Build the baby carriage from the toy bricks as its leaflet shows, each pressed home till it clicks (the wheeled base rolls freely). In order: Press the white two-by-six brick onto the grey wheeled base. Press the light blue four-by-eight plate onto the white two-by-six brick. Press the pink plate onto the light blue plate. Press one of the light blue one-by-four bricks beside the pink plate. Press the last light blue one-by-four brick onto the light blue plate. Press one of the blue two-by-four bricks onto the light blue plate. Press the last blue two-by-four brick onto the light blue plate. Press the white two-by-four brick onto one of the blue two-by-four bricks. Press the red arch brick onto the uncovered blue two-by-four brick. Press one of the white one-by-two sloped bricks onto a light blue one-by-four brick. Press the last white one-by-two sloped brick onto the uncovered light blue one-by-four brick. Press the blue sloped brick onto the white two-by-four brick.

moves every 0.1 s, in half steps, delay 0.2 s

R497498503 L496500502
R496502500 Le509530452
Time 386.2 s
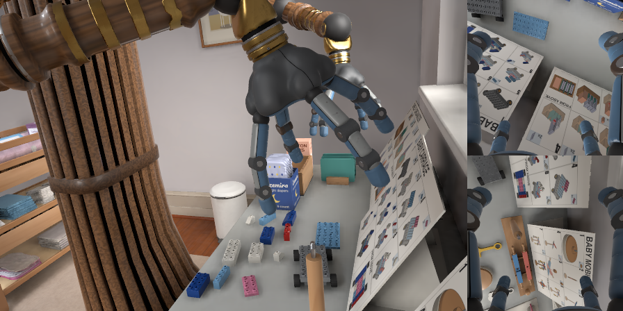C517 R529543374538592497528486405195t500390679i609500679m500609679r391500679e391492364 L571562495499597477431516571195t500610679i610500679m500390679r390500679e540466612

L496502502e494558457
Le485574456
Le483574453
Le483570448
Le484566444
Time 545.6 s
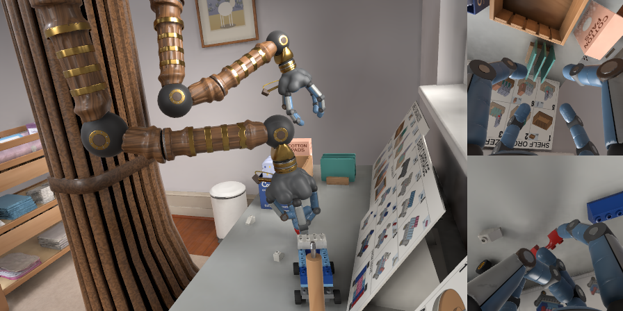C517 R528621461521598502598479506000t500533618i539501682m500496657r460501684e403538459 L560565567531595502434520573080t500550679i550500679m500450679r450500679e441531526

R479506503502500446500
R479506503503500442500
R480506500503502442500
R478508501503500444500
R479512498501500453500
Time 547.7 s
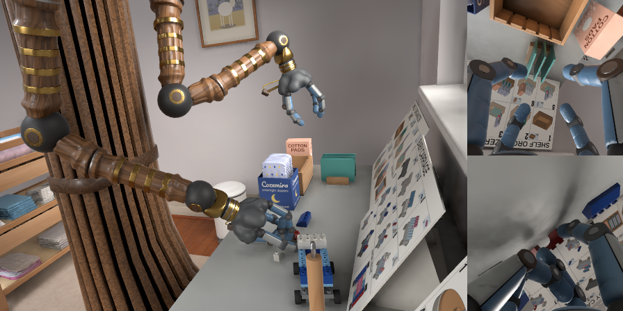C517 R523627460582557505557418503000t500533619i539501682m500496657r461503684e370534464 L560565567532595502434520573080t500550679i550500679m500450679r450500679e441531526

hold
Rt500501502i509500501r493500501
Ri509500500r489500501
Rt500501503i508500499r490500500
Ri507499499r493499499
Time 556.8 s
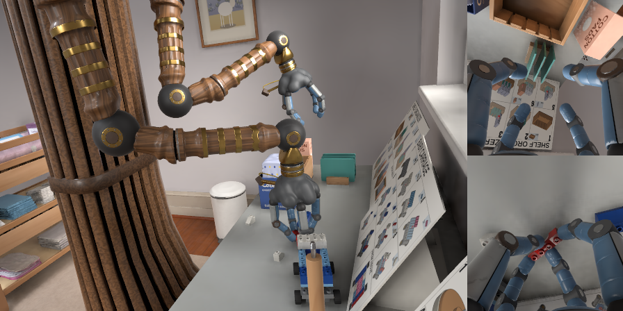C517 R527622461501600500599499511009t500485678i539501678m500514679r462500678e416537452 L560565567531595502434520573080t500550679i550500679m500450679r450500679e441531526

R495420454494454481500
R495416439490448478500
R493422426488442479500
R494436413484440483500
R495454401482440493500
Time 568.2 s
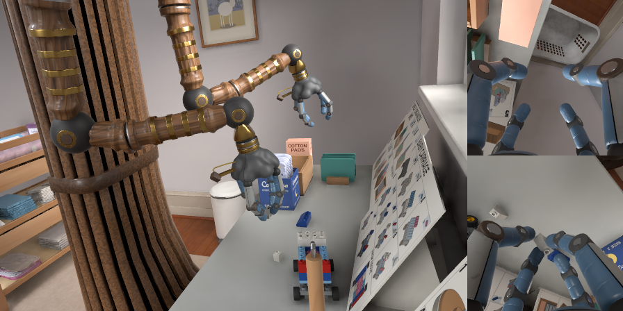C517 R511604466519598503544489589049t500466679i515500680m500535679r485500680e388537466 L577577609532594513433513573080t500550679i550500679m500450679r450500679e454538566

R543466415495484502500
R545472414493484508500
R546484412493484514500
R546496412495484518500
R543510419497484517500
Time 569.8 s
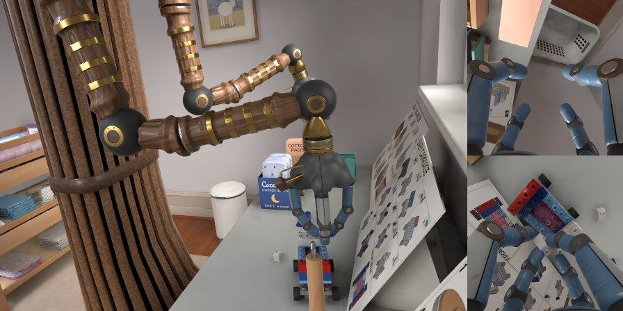C517 R536599421500600500516500599049t500466679i515500680m500535679r485500680e426535442 L577577609532594513433513573080t500550679i550500679m500450679r450500679e454538566

Rm500514503
Rm500515503
Rm500516503
Rm500513501
Rm500512500
Rm500512500
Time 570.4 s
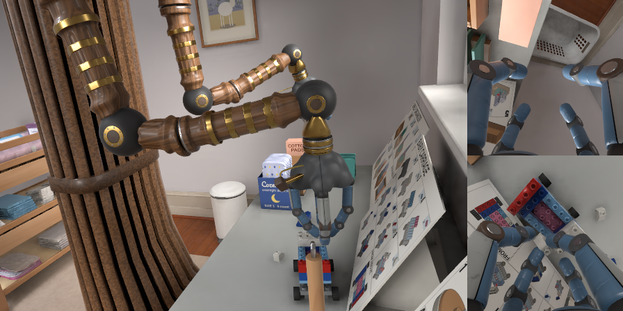C517 R536599421500600500516500599068t500466679i515500680m500553682r485500680e426535442 L577577609532594513433513573080t500550679i550500679m500450679r450500679e454538566

hold
hold
hold
hold
Rm500511498
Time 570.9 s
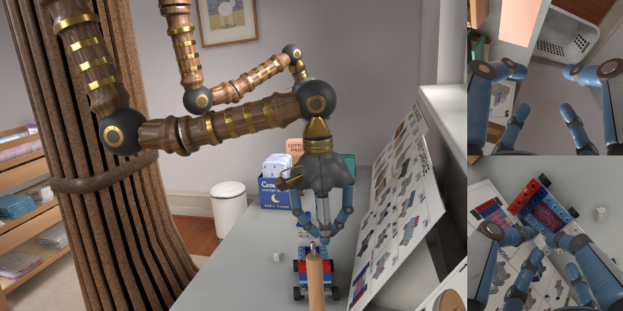C517 R536599421500600500516500599082t500466679i515500680m500567682r485500680e426535442 L577577609532594513433513573080t500550679i550500679m500450679r450500679e454538566

hold
Rm500511498
Rm500510498
hold
hold
hold
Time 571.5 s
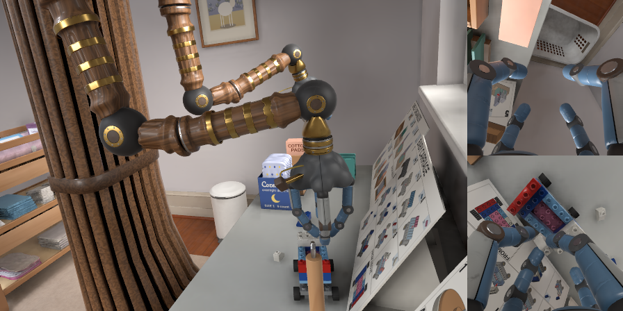C517 R536599421500600500516500599097t500466679i515500680m500582680r485500680e426535442 L577577609532594513433513573080t500550679i550500679m500450679r450500679e454538566

hold
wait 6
R494516501
R491526500
R492526501
R495520502
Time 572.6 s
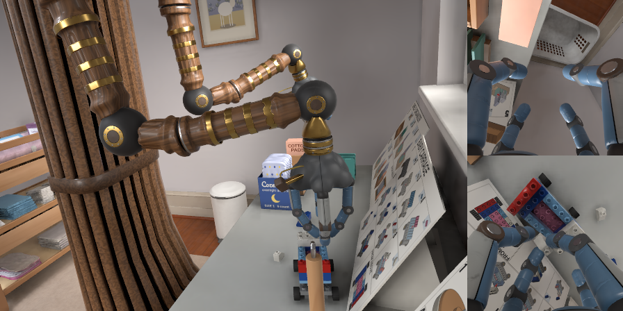C517 R535601421500600500516500599099t500466679i515500680m500584679r485500680e425535443 L577577609532594513433513573080t500550679i550500679m500450679r450500679e454538566

R496516502
R496512502
R496510502
R496510502
R496510502
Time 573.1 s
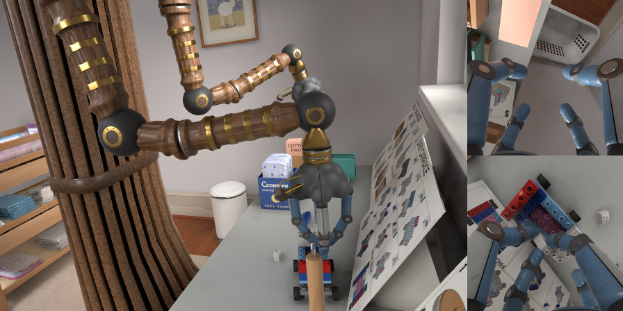C517 R535605421500600500516500599099t500466679i515500680m500584679r485500680e425535443 L577577609532594513433513573080t500550679i550500679m500450679r450500679e454538566

R498512501
R496514500
R496518500
hold
hold
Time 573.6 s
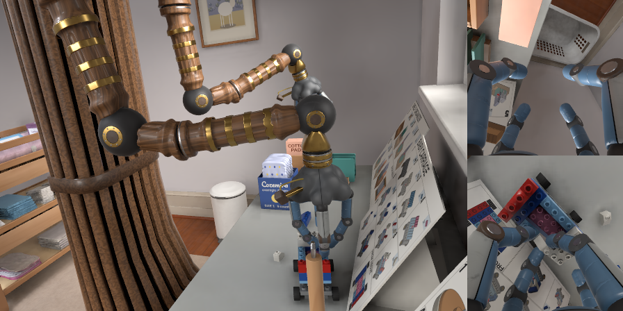C517 R535607421501600500516500599099t500466679i515500680m500584679r485500680e425535443 L577577609532594513433513573080t500550679i550500679m500450679r450500679e454538566

R496510502
R496506502
hold
hold
R495506494
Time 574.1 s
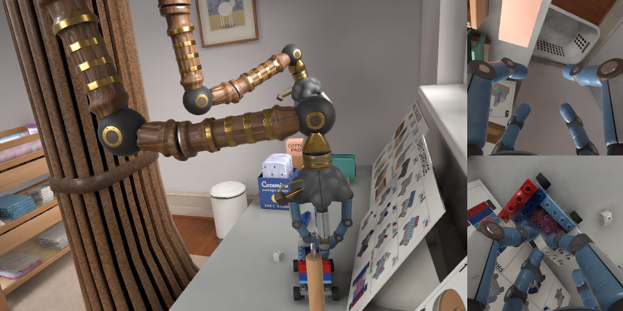C517 R535607421501600500516500599099t500466679i515500680m500584679r485500680e425535443 L577577609532594513433513573080t500550679i550500679m500450679r450500679e454538566

R493504485
R492504473
R492506467
R491504471
R494504483
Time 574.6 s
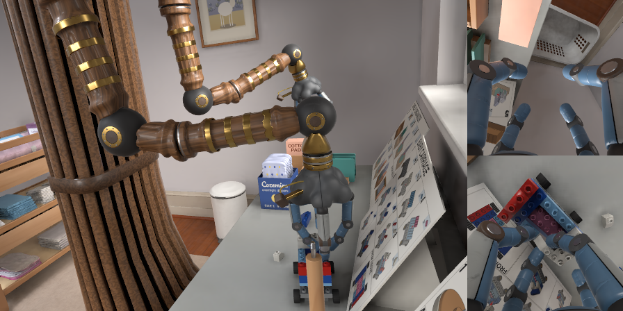C517 R534607417500600500516500599099t500466679i515500680m500584679r485500680e425535442 L577577609532594513433513573080t500550679i550500679m500450679r450500679e454538566

R494506492
hold
hold
hold
hold
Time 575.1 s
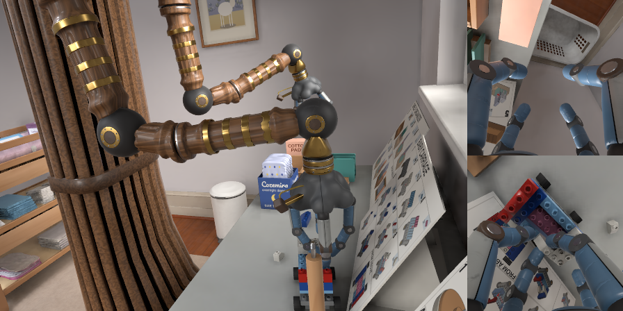C517 R534607414501600500516500599099t500466679i515500680m500584679r485500680e425535441 L577577609532594513433513573080t500550679i550500679m500450679r450500679e454538566

Ri507500501r493500501
hold
Ri507500501r493500501
R498502501i507500500r493500500
Rr496500499
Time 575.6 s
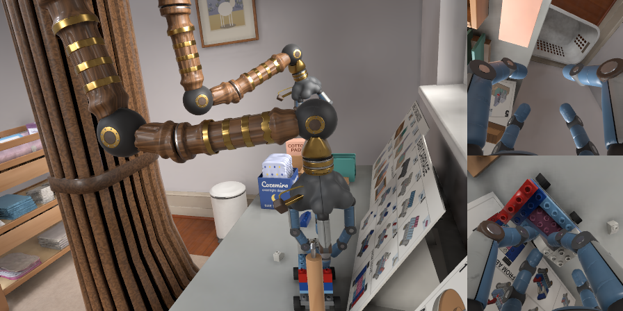C517 R534607414500600500516500599099t500465679i521500681m500584679r479500681e425535441 L577577609532594513433513573080t500550679i550500679m500450679r450500679e454538566

Ri502500499r498500499
hold
Ri500500499r500500499
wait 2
R497492499500500500500i510500500m500495500r490500500
R496482500m500489500
R497474499m500488500
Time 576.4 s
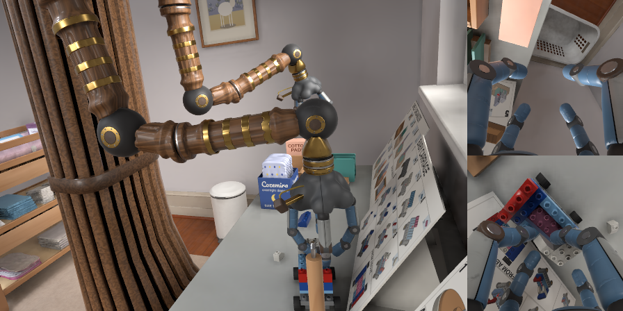C517 R534607414500600500516500599099t500465679i525500679m500584679r475500679e425535441 L577577609532594513433513573080t500550679i550500679m500450679r450500679e454538566

R496472502i504500500m500488500r496500500
R491470509500502496500m500488500
R481472517498508490500m500488500
R465478533496514482500m500488500
R449484553498518475500m500488500
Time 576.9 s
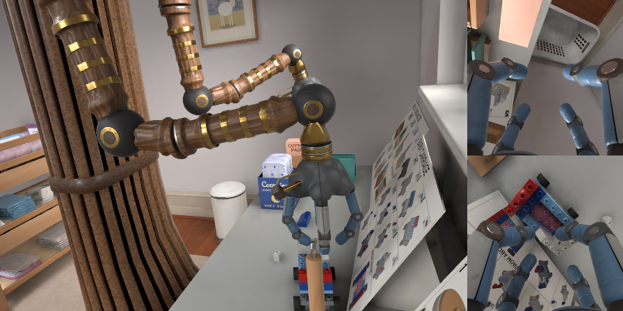C517 R533598415503600500518500598081t500465679i535500679m500566679r465500679e421536444 L577577609532594513433513573080t500550679i550500679m500450679r450500679e454538566

R436500568500522471500m500488500
R432514574503524472500m500488500
R430530575505524478500m500488500
R432544574508524483500m500488500
R440552566509522490500i499500500m500495500r501500500
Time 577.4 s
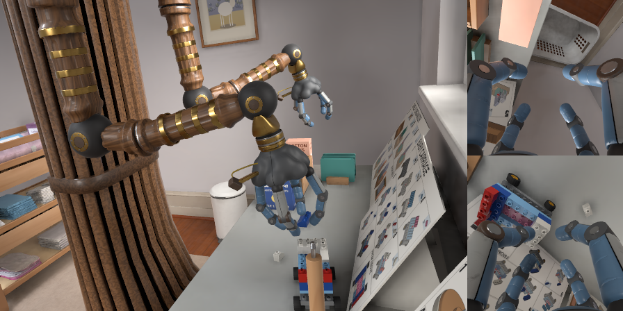C517 R519596431525597497537494593063t500465679i535500679m500548679r465500679e391538464 L577577609532594513433513573080t500550679i550500679m500450679r450500679e454538566

R449550553508516494500t500504498i494500498m500498498r506500498
R463540539507512497500t500499500i500499500m500494500r500500501
R473528527505508498500t500499500i502500500r499500500
R484516514t500498501i503500501r497500501
R494508505m500498500
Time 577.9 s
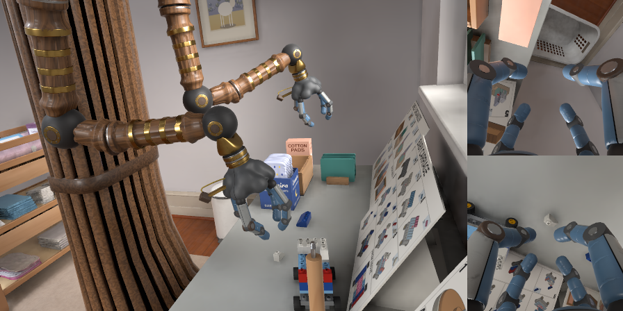C517 R507607445531595498551485585052t500466678i533500678m500538679r467500679e376534473 L577577609532594513433513573080t500550679i550500679m500450679r450500679e454538566

R496504502
hold
hold
R504512500501502508500
R513522501501502522500
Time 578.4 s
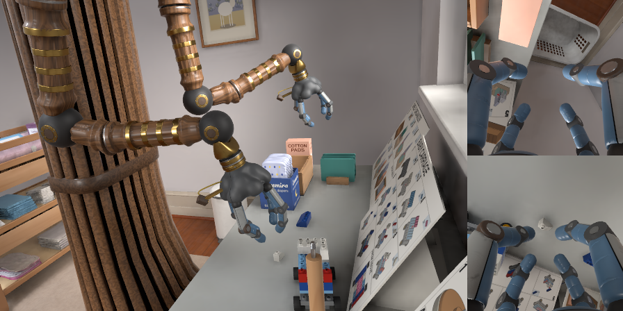C517 R506608446532595499551484584050t500465679i535500679m500535679r465500679e375534474 L577577609532594513433513573080t500550679i550500679m500450679r450500679e454538566

R523532498500500530500
R525542498502500534500
R521548497502500530500
R513548499502500523500
R504542500502500514500
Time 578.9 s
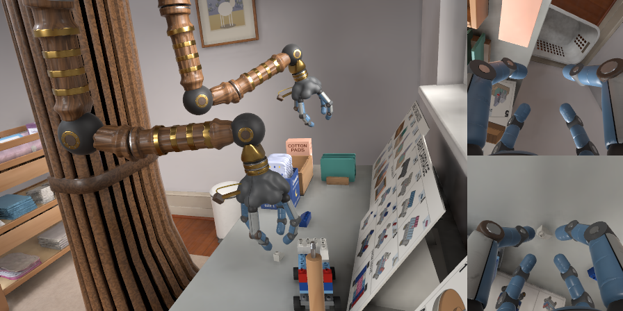C517 R511618446507600499555497584050t500465679i535500679m500535679r465500679e396538462 L578577609532594513433513573080t500550679i550500679m500450679r450500679e454538566

R498534501
R496524502
R496516502
hold
hold
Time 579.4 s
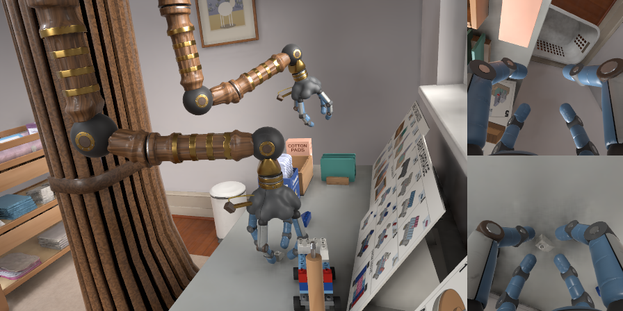C517 R512625446500600500555500583050t500465679i535500679m500535679r465500679e402538458 L577577609532594513433513573080t500550679i550500679m500450679r450500679e454538566

hold
hold
Rt500485500i493500501r507500501
Rt500478503
Rt500477503i493500501r507500501
Rt500476501i493500500r507500500
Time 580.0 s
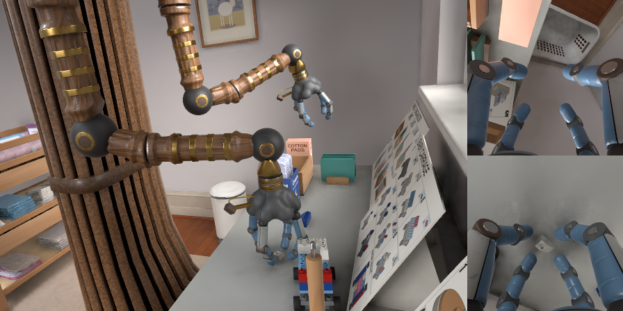C517 R512626446500600500555500584064t500452680i531500680m500535679r470500680e402538458 L577577609532594513433513573080t500550679i550500679m500450679r450500679e454538566

Rt500479499i493500500r507500500
Rt500480498i493500500r507500500
Rt500486498i492500499r508500499
Ri490500498r510500498
Rt500497499i489500497r511500497
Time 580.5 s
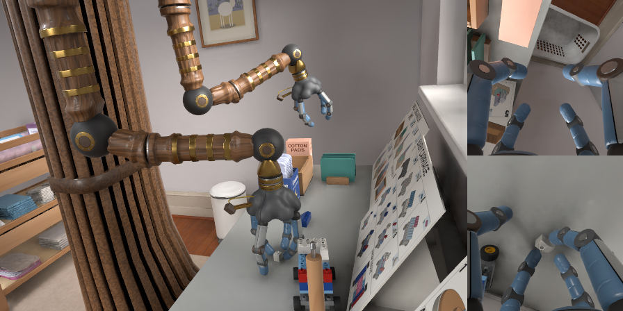C517 R512626446500600500555500584097t500418680i520500680m500535679r480500680e402538458 L577577609532594513433513573080t500550679i550500679m500450679r450500679e454538566

Ri489500496r511500496
Ri487501494r513500494
hold
R496500502
R496486502500504500500
R498468505499512498500
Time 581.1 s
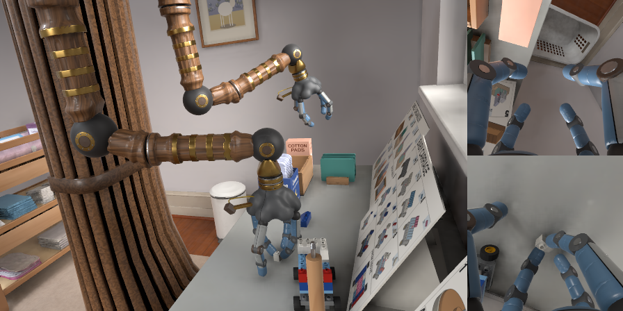C517 R512625446500600500555500584100t500415679i515500680m500535679r485500680e402538458 L577577609532594513433513573080t500550679i550500679m500450679r450500679e454538566

R501458508498528495500
R501456508497544493500
R501454502499558492500
R501452493502566490500
R502456486504568489500
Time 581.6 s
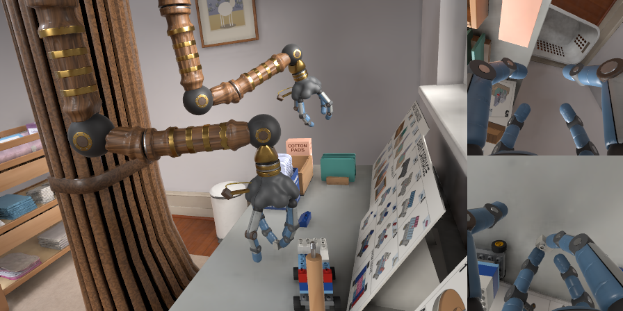C517 R513615447504600498575498566100t500415679i515500680m500535679r485500680e399538460 L577577609532594513433513573080t500550679i550500679m500450679r450500679e454538566

R502458479506568489500
R502462475507568490500
R501464473509568490500
R502468471509568491500
R503474468510570493500
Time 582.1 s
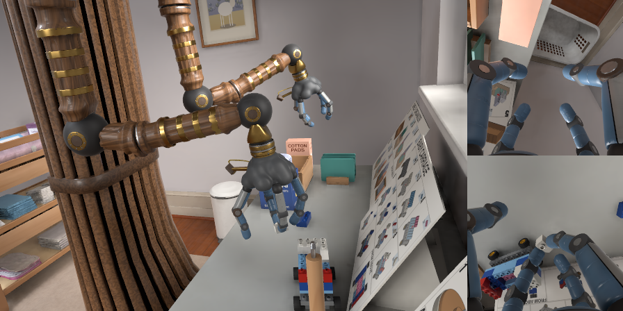C517 R514602442512599497599488506100t500415679i515500680m500535679r485500680e396538462 L577577609532594513433513573080t500550679i550500679m500450679r450500679e454538566

R504478465509570496500
R505484467510568498500
R507490466511568500500
R508496464510568502500
R508502464511568504500
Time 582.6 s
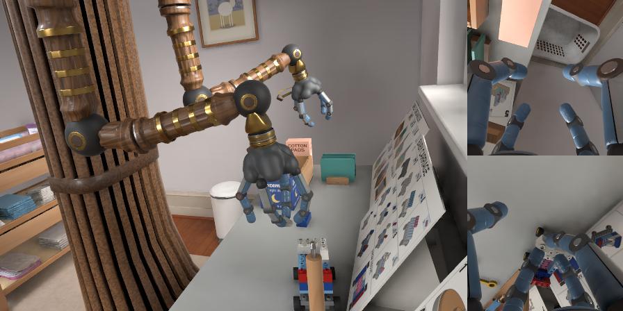C517 R516595433514599497580487442100t500415679i515500680m500535679r485500680e399538460 L577577609532594513433513573080t500550679i550500679m500450679r450500679e454538566

R511506462510568507500
R511512462510568507500
R511514462508568507500
R509514467506562508500
R507514473503552507500
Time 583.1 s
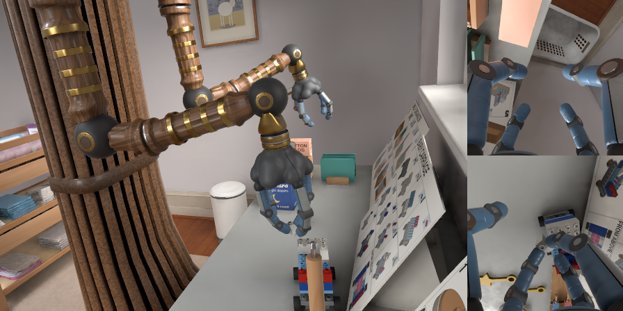C517 R520596422507600498528497404100t500415679i515500680m500535679r485500680e409538452 L577577609532594513433513573080t500550679i550500679m500450679r450500679e454538566

R504514479502540505500
R502510484502528504500
R500508491501516502500
R500506496500508500500
hold
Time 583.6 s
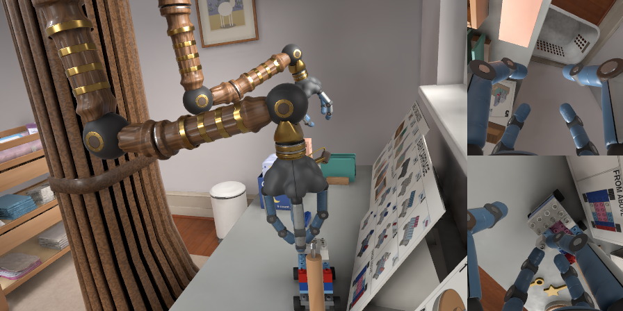C517 R522599416500600500487500401100t500415679i515500680m500535679r485500680e415537447 L577577609532594513433513573080t500550679i550500679m500450679r450500679e454538566

R496502500500500500500
hold
hold
R497516499
R499528498
R497526499
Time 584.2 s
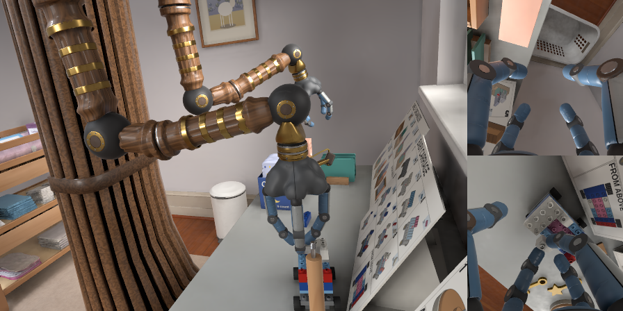C517 R522599415500600500485500401100t500415679i515500680m500535679r485500680e415537447 L577577609532594513433513573080t500550679i550500679m500450679r450500679e454538566

R496520502
R497516503
R497512503
R496510502
R496510502
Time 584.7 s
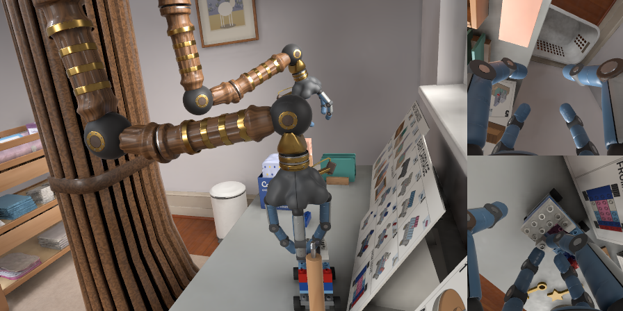C517 R522604415500600500485500401100t500415679i515500680m500535679r485500680e415537447 L577577609532594513433513573080t500550679i550500679m500450679r450500679e454538566

R498510501
R497510499
R496514500
R496518502
R496516502
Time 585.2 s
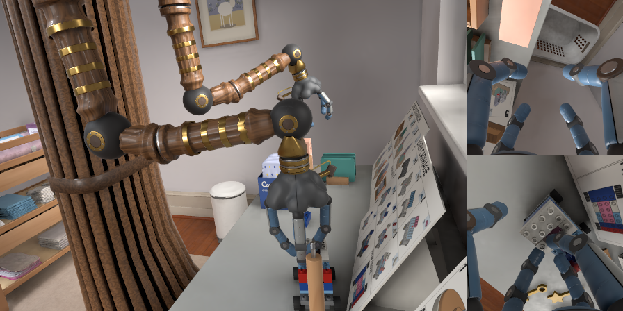C517 R522606415500600500485500401100t500415679i515500680m500535679r485500680e415537447 L577577609532594513433513573080t500550679i550500679m500450679r450500679e454538566

R496512502502500499500
R496510502
R496508500
R496508500500500500500
hold
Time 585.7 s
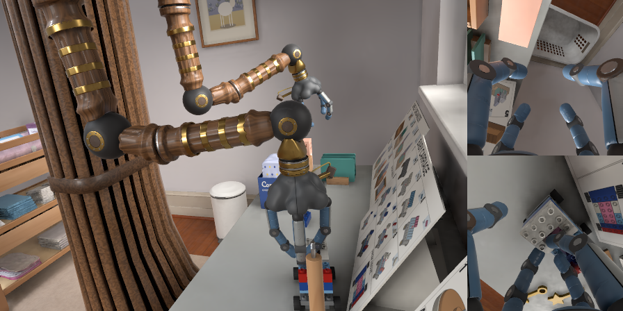C517 R522607416500600500484500401100t500415679i515500680m500535679r485500680e415537447 L577577609532594513433513573080t500550679i550500679m500450679r450500679e454538566

R496508502
hold
hold
hold
Ri507500501r493500501
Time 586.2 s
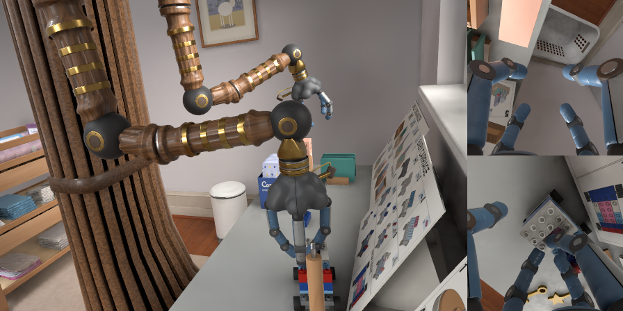C517 R522607415500600500484500401100t500415679i515500680m500535679r485500680e415537447 L577577609532594513433513573080t500550679i550500679m500450679r450500679e454538566

hold
Ri507500501r493500501
Ri507500500r493500500
Ri508500500r497500499
R498502501
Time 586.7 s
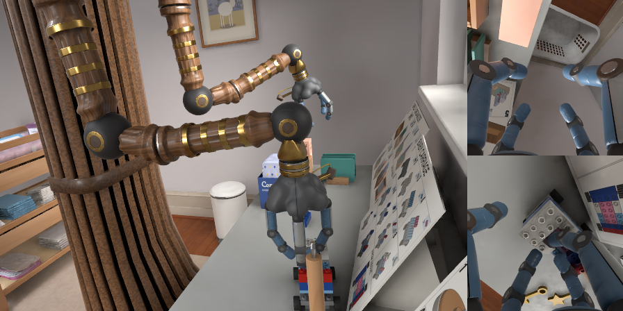C517 R522607415500600500484500401100t500415679i520500680m500535679r478500680e415537447 L577577609532594513433513573080t500550679i550500679m500450679r450500679e454538566

Ri509499501r501500500
Ri508499502
Ri506499504
Ri499500502
Ri494500500
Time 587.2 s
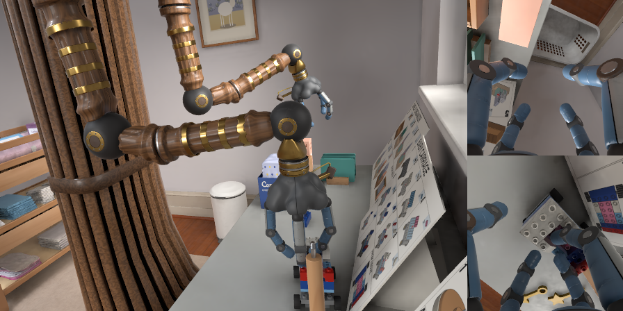C517 R522607416500600500484500401099t500415679i526500679m500534679r477500680e415537447 L577577609532594513433513573080t500550679i550500679m500450679r450500679e454538566

Ri493500500
hold
Rt500507500i512500500r488500499
R496492502t500512500i516500499
R496480500t500515500
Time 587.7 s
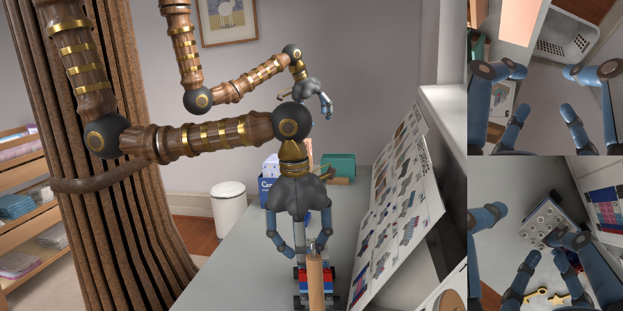C517 R522607416500600500484500401097t500417679i520500680m500534679r475500680e415537447 L577577609532594513433513573080t500550679i550500679m500450679r450500679e454538566

R496474500t500512500
R498474501500498500500t500512500
R498476505500492500500t500512500i501500500
R499480507499482498500t500512500
R498488514500466496500t500512500
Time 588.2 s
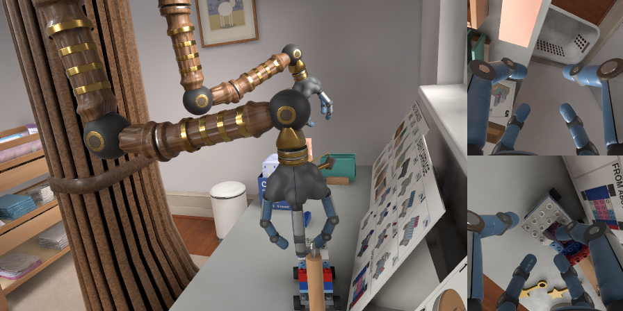C517 R522600416501600500487500401076t500439679i535500679m500534679r465500679e415537447 L577577609532594513433513573080t500550679i550500679m500450679r450500679e454538566

R499492522499450494500t500513500
R500494530497438493500t500513500
R500492535497432493500t500513500
R499494538494430492500t500503498i495500498m500496498r505500498
R500494539493428490500t500508496i485500494m500485494r515500494
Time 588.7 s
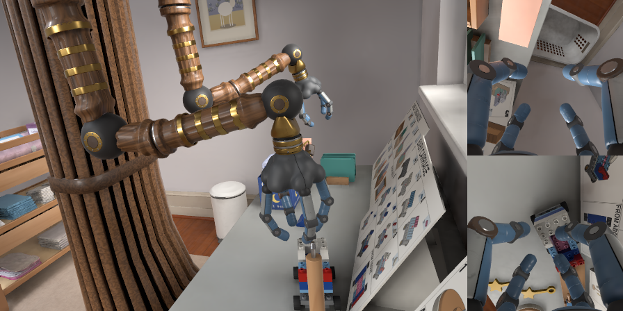C517 R523596422506600500535498406055t500460679i535500679m500534679r465500679e411538451 L577577609532594513433513573080t500550679i550500679m500450679r450500679e454538566

R499498542493428490500t500502500i500500499m500501500r500499500
R501498541491428489500t500507499i495500498m500495498r505500498
R501498541489428490500t500511497i489500495m500489495r511500495
R501500541489430490500t500499501i506500502m500506502r494500502
R501502541487430490500t500496503i511500504
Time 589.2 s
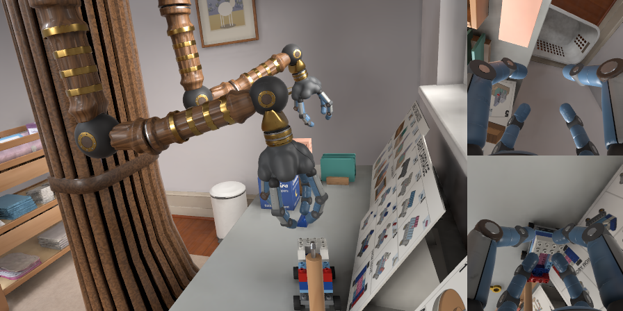C517 R524594433516599499585485450035t500470676i524500675m500524675r476500675e405538456 L577577609532594513433513573080t500550679i550500679m500450679r450500679e454538566

R501504541487428490500t500494503
R501504541487428490500i505500502
R499506542485430491500
R502506543483430492500
R502508543483430492500
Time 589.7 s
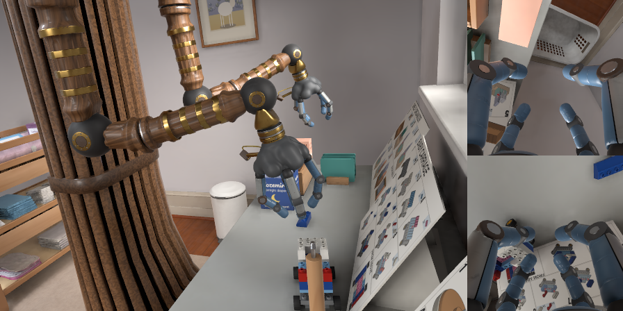C517 R526594444525597500596476517049t500465679i534500679m500534678r466500679e399538460 L577577609532594513433513573080t500550679i550500679m500450679r450500679e454538566

R500510544483430492500
R501512541483430492500
R501512541482430495500
R501512541482432495500
R502514543482432493500
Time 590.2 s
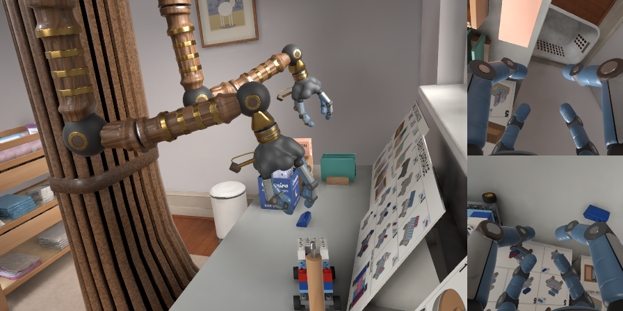C517 R527596456529596502562479576050t500465679i535500679m500534678r466500679e396538461 L577577609532594513433513573080t500550679i550500679m500450679r450500679e454538566

R502516543482430493500
R502516543480430496500
R501516541480432494500
R501518541482432493500
R501520541482432493500
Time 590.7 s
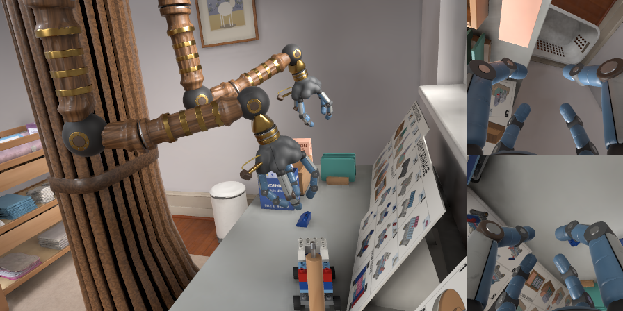C517 R529600468532595505500495600050t500465679i535500679m500534678r466500679e396538461 L577577609532594513433513573080t500550679i550500679m500450679r450500679e454538566

R502520543480430494500
R502522543480430494500
R502522543479432492500
R499522542481434491500
R499518538483440492500
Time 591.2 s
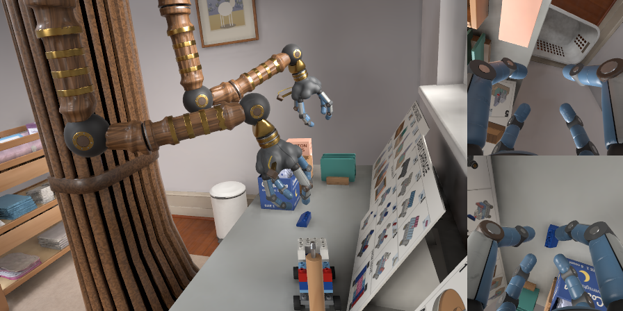C517 R531605479533594508439515578050t500465679i535500679m500534678r466500679e398538460 L577577609532594513433513573080t500550679i550500679m500450679r450500679e454538566

R500516530484450494500
R499512522489464494500
R498510514494476496500
R497508508497488499500
hold
